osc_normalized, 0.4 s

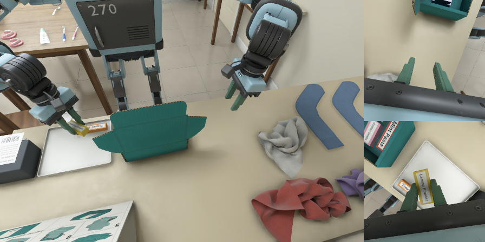R 455 -196 123, 16 20 -97, 78 -63 0, 27. L 518 305 193, -2 -17 -99, -100 1 2, 40. Base. Camera 869 43 627, -57 16 -80, 24 97 2

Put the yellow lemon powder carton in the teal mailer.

[0.070, 0.492, 0.009, 0.005, 0.000, -0.591, 0.55, 0.000, 0.000, 0.000, 0.000, 0.000, 0.000, 0.27, 0.000, 0.000, 0.000]
